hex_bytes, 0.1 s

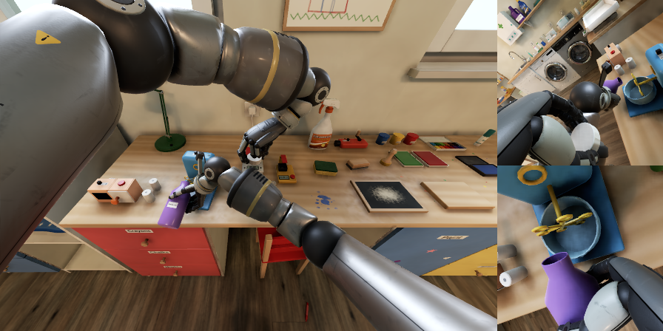R -231 451 326, -93 29 -22, 22 93 28, 50, tips 13 10 105, 17 73 105, 3 73 105, -11 72 102, -23 73 92. L 16 277 337, -9 100 -2, 95 9 30, 31, tips 13 -19 104, 20 -62 105, 5 -62 105, -8 -36 47, -18 -35 43. Camera 551, 0 67 74, 100 0 0

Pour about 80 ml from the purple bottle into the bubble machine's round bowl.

7FF80C80E81E7F583690D8008008008008008008008008008008008008008008008007FF800800800800CE5800800800800800800800800800800800800800800800
